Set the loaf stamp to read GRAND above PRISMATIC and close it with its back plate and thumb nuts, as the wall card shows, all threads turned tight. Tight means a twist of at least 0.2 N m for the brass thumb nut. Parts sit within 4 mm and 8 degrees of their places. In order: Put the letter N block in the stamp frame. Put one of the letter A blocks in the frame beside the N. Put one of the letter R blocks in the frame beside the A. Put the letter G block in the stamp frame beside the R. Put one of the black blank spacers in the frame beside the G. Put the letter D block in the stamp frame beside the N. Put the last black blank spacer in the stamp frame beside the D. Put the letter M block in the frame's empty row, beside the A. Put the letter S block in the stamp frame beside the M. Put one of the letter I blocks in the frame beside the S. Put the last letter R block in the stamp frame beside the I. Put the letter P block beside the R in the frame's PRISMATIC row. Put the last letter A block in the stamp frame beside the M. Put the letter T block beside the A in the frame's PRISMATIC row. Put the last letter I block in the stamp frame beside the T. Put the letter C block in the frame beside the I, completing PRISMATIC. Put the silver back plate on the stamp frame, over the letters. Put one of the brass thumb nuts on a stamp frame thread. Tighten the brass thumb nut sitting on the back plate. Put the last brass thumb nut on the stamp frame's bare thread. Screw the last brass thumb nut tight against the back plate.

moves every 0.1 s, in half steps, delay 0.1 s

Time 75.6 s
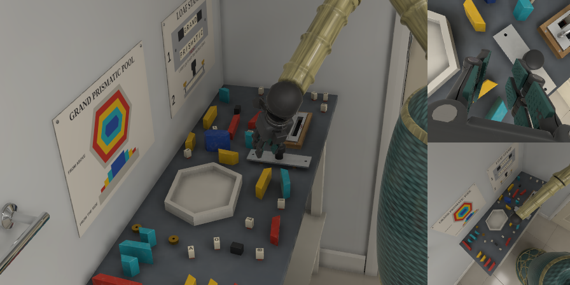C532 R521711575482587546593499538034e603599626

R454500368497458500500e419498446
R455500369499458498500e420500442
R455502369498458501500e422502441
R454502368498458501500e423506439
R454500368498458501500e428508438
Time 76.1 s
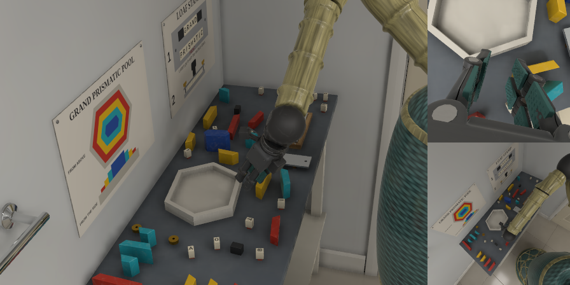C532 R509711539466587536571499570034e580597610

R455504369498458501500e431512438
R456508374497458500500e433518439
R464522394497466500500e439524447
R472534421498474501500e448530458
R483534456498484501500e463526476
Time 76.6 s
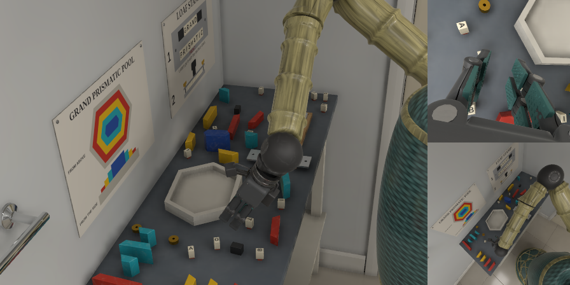C532 R499714507456587521543499590034e561601593

R493522482e482518492
R497510497498498501500
hold
hold
hold
hold
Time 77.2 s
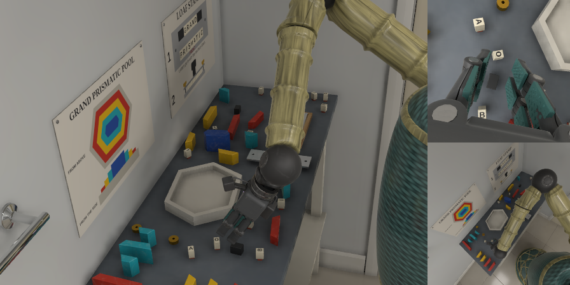C532 R497718503454587519538500593034e556605589

hold
R501502502
hold
R500500500
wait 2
R500506500500502500500
R502514499500506500500
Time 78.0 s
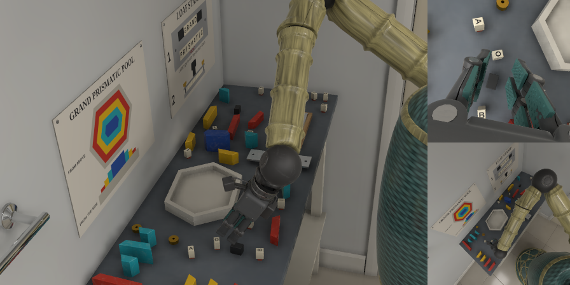C532 R497718503454587519538500592034e556605589

R502528499500508500500
R502538499500508500500e477522488
R502534499e481522493
R502522499
R502508499
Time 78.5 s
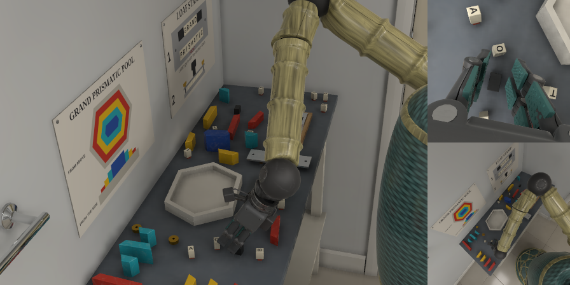C532 R498726503455587521543500590034e552609587

hold
R500500500500500500479
hold
hold
hold
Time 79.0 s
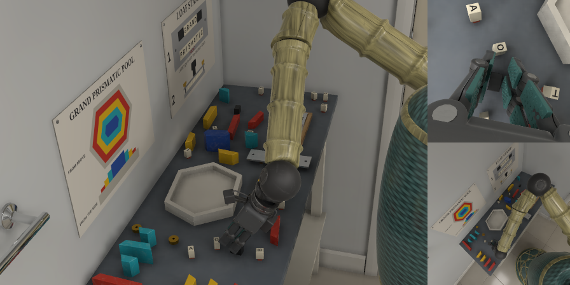C532 R498727503455587521543500590018e551609586

hold
hold
R500490500
R501478502
R503452503e525474513
R505428512500504500500e538464520
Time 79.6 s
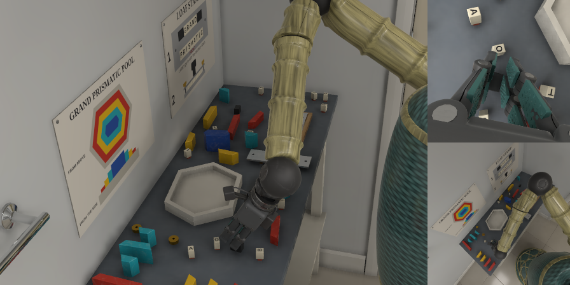C532 R498723503455587521543500590017e552608586

R514422541500514500500e554456535
R523432573500524500500e566458549
R532456604500532500500e571468560
R539482625502540499500e572480565
R543496632502544499500e572488565
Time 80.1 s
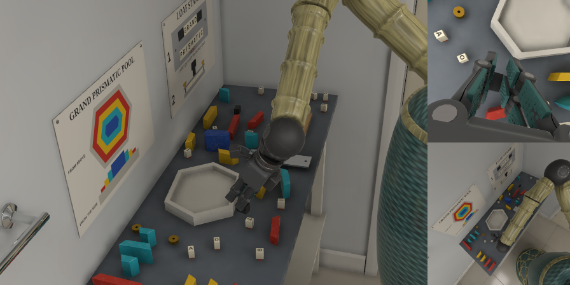C532 R504707521460587529560501580017e568598598

R546500635502544499500e573492563
R544500634502544499500e575496565
R544500634502544499500e577500561
R544500634502544499500e581502557
R546500635502546499500e581504554
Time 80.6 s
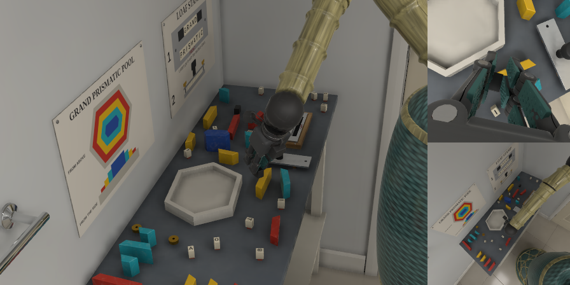C532 R516707558475587542587500550017e589596616

R546502635502546499500e581508551
R543500635502544499500e582510548
R544500634502544499500e581514544
R546500632503544500500e578514541
R544500634503544500500e577518537
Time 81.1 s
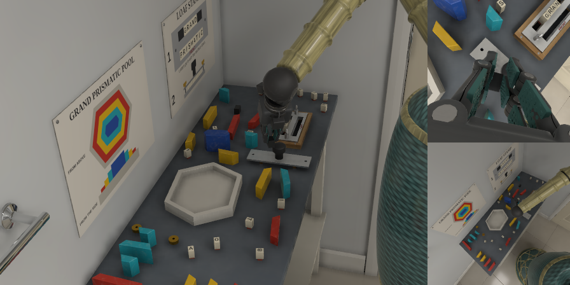C532 R528707594495588548599500511017e612599631

R544502634502544499500e573520532
R542510628502542499500e563522530
R540518616502538499500e549524526
R529532586503528500500e526526520
R517542554503518500500e506526516
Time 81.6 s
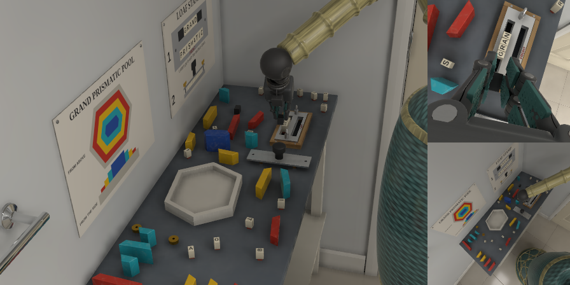C532 R539710627513588546596499473017e631605640

R505536524e494520511
R501522507
R500510500
hold
hold
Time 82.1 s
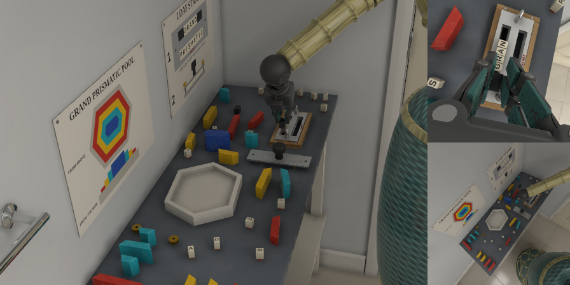C532 R541717632516587547595500468017e632610642

hold
R500502500
R501506502
R501508502
R500510500
R502510499
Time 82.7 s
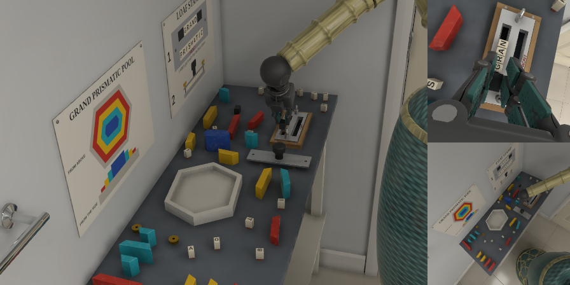C532 R541718633516587546595500468017e631610643

R500508500
R501508502
R501508504
R501510504
R501510502
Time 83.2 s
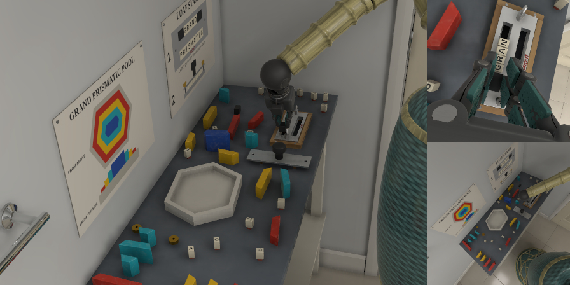C532 R541721633516587546595500468017e631611643

R500510500
R499510498
R499510498e495510504
R499510498e495512504
R500510500
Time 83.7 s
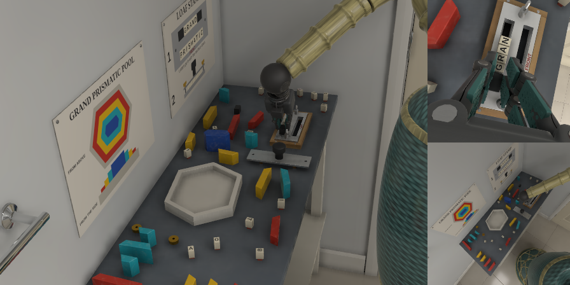C532 R541724633516587546595499468017e630613644

R500508497
R500506497
hold
hold
R500500500500500500500
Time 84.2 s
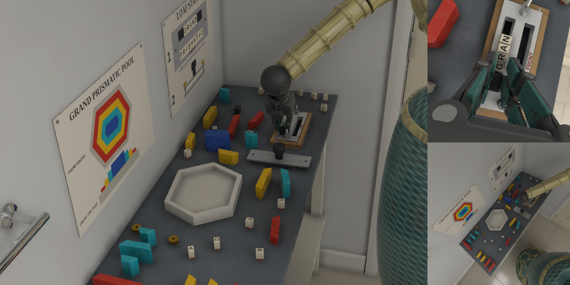C532 R541725633516587547595500468017e629613644

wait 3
R500500500500500500510
R500500500500500500508
hold
hold
R499496498
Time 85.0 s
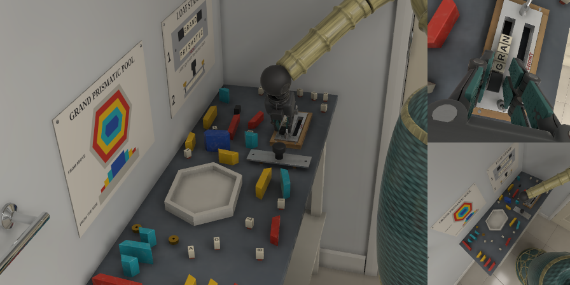C532 R541725633516587547595500468025e629613644

R499490498
R503474503500504500500
R513448515500512500500e526480493
R530436535500528500509e544482496
R555448563500550500500e555492502
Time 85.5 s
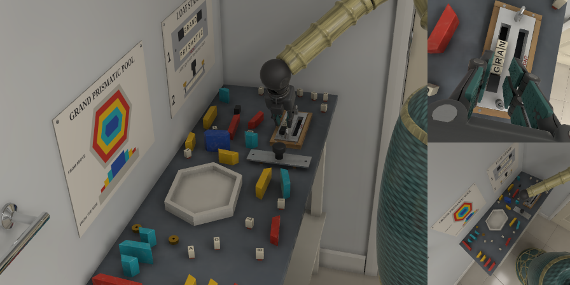C532 R542719635518587546594500465025e632611643

R573470587499570498500e559506510
R585486604499582498500e557518514
R589498608500586497500e557526517
R590500610502588499500e556530515
R589502608502588499500e554532514
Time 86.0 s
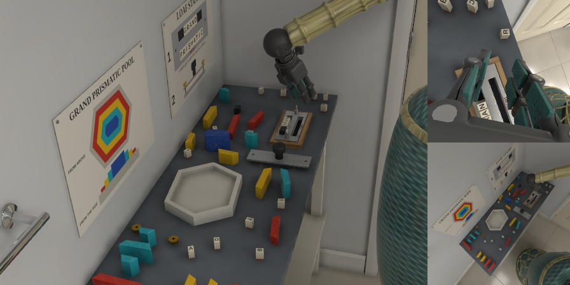C532 R562711658542587525553499416034e649613646

R589502608500586497500e549534513
R581508599500578497500e543534513
R565520578502564499500e529532512
R544528554502544499500e516528510
R521524527502522499500
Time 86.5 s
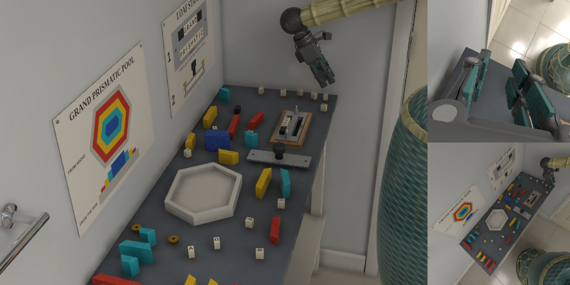C532 R584713686548587489481498402034e661622649

R507516508502508499500
R502506499
hold
hold
hold
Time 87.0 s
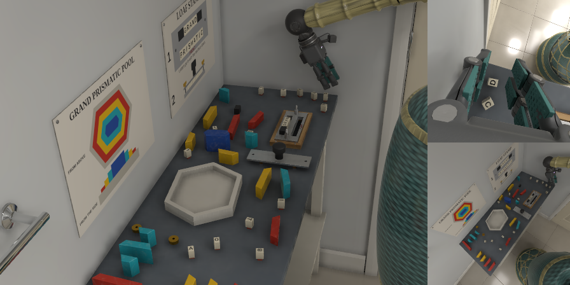C532 R587717689547587485471499404034e662625650

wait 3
R499498498
hold
hold
R499506498
R499514498
R499528498
R499538498
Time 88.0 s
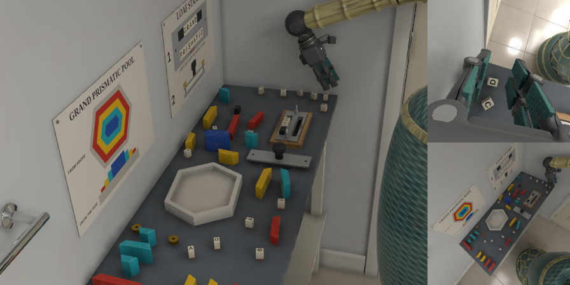C532 R587718689547587485471499404034e662625650

R500534497
R499520498
R499508498
hold
hold
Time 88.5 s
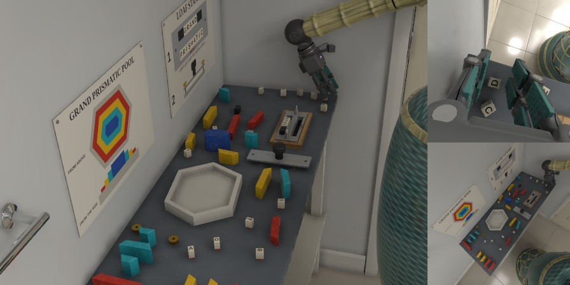C532 R586726689548587485471499404034e660627651

R500498500500498500479
hold
hold
R500498497
hold
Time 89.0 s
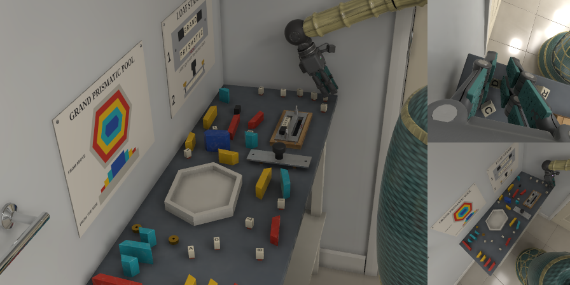C532 R587726689548587485472499404017e660627651

hold
hold
R499490498e506502500
R497476497500498500500e507498499
R487448488500486500500e503478492
R472424474500470500500e497460484
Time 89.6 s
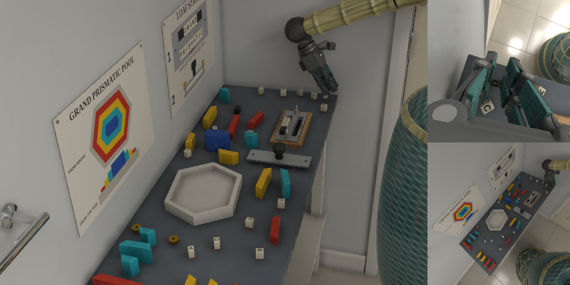C532 R586722689548587486474499403017e661627651

R448420450502444499500e483450480
R428434430502420499500e472450480
R415462420500406500500e463456482
R414488419499402498500e463468487
R411506419500402500500e465478490
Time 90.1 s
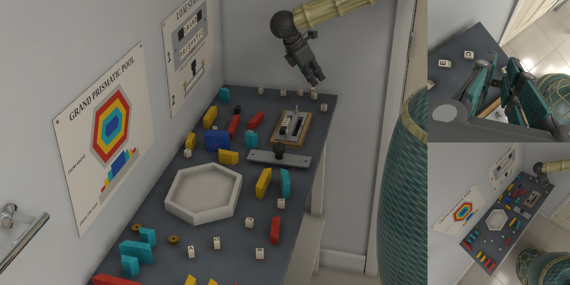C532 R569706672546587519540499408017e656615646

R411518419498402501500e468488493
R423534427498412501500e472498498
R438544440498430501500e474508504
R460540463498456501500
R481526484498480501500
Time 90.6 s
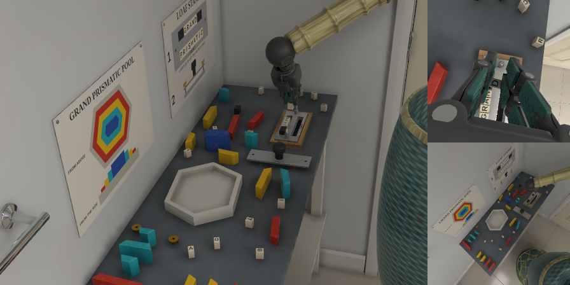C532 R549714654520587546593499463017e646612645

R495512494
hold
R500500500498500501500
hold
hold
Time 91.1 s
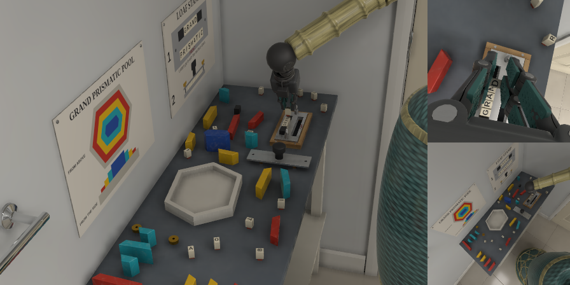C532 R547716652516587546595499468017e645613646

R500502503
R501504504
R501506504500498500500
R503506503
R501508502
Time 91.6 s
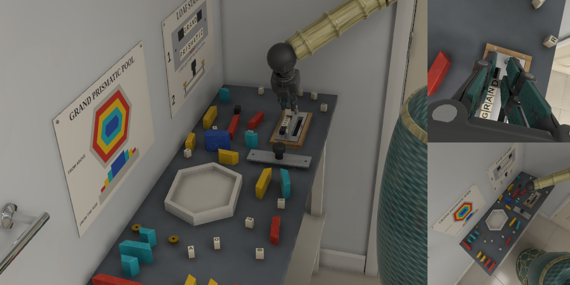C532 R548717654516587546595499469017e645614646

R500510500
R499508498
R499506496
R498504491
R498504491
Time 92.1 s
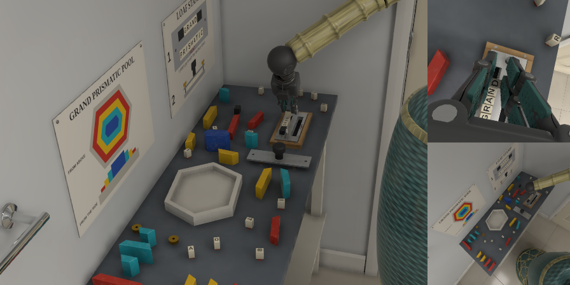C532 R548719653516587546595499469017e644614646

R498506491
R498508494
R499508496e495508504
R499508498e498510504
R500508500e497506503
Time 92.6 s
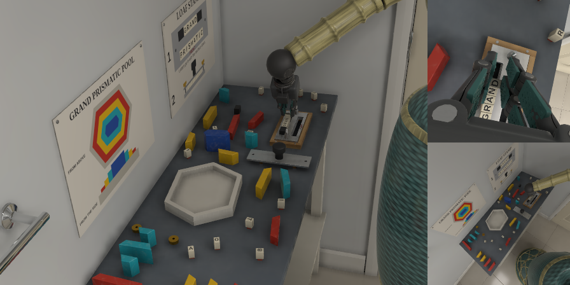C532 R547721652516587546595499469017e643615646

R500508500e498504501
R499508498e496504501
R500510497e496506501
R500510500e497504503
R500510500e497506503
